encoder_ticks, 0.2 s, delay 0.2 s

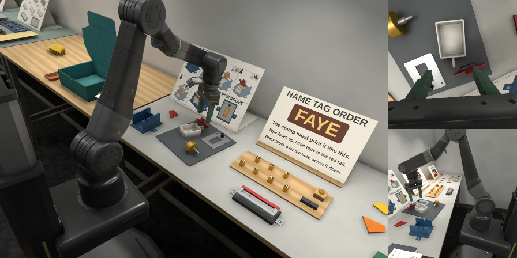R joints -12 35 82 3 69 -153, 543 45 94, -10 3 -99, 28 96 0, 72. Torso joints 342. Camera -159 -689 714, 55 62 -57, 78 -62 7
1914,2441,2981,2080,2829,306,72,342

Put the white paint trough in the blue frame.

1909,2452,2990,2076,2803,304,72,343
